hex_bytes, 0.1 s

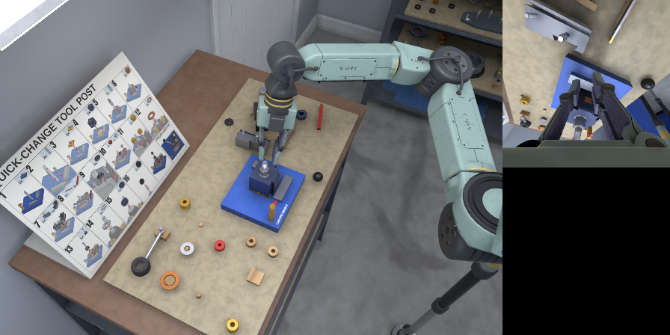R 54 827 656, -10 97 -22, 99 10 -4, 20. Base. Camera 906, 1 80 60, 100 -1 0

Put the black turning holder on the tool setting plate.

81D7F87ED7FE8057A8D48800800800
